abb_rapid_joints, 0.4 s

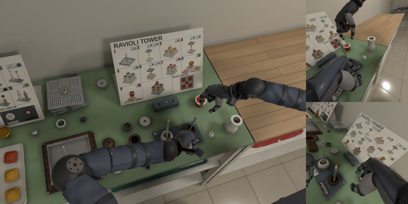R joints 98 60 -102 109 84 -47 35, 539 -184 149, -11 21 -97, 92 38 -2, 19, tips 15 23 124, 15 71 125, 6 43 74, -10 40 66, -21 39 59. L joints 96 27 -116 118 49 -28 88, 408 -72 81, -28 -36 -89, -79 61 0, 5, tips 15 -32 124, 16 -59 126, 7 -44 67, -10 -41 60, -21 -40 55. Torso joints 709. Base. Camera 158 266 1015, 46 -24 -85, -35 -93 7
T_ROB_R: MoveAbsJ [97.5,59.5,-101.5,109.4,84.4,-46.7,35.1], vmax, fine, tool0;
T_ROB_R: g_MoveTo 19.0;
T_ROB_R: Set_thumb [15.3,23.0,124.5];
T_ROB_R: Set_index [15.4,70.7,125.4];
T_ROB_R: Set_middle [6.5,43.3,73.7];
T_ROB_R: Set_ring [-9.8,39.9,65.9];
T_ROB_R: Set_little [-21.5,39.3,59.4];
T_ROB_L: MoveAbsJ [96.2,26.6,-116.4,117.8,49.3,-28.4,87.8], vmax, fine, tool0;
T_ROB_L: g_MoveTo 4.7;
T_ROB_L: Set_thumb [15.2,-31.9,124.3];
T_ROB_L: Set_index [15.6,-59.1,125.7];
T_ROB_L: Set_middle [6.6,-44.1,67.4];
T_ROB_L: Set_ring [-9.8,-40.7,60.2];
T_ROB_L: Set_little [-21.2,-40.1,54.5];
Set_torso [708.9];
Set_base [0.0,0.0,0.0];

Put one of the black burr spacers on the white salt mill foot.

T_ROB_R: MoveAbsJ [97.6,59.5,-101.6,109.4,84.5,-46.7,35.1], vmax, fine, tool0;
T_ROB_R: g_MoveTo 18.5;
T_ROB_R: Set_thumb [15.2,22.4,124.3];
T_ROB_R: Set_index [15.4,70.9,125.3];
T_ROB_R: Set_middle [6.5,43.4,73.9];
T_ROB_R: Set_ring [-9.8,40.3,65.7];
T_ROB_R: Set_little [-21.3,39.3,59.1];
T_ROB_L: MoveAbsJ [115.2,31.0,-119.7,123.0,73.5,-24.3,76.4], vmax, fine, tool0;
T_ROB_L: g_MoveTo 0.0;
T_ROB_L: Set_thumb [16.3,-39.5,122.3];
T_ROB_L: Set_index [16.6,-51.6,122.7];
T_ROB_L: Set_middle [6.6,-44.1,64.7];
T_ROB_L: Set_ring [-9.8,-41.7,58.6];
T_ROB_L: Set_little [-21.2,-40.6,53.5];
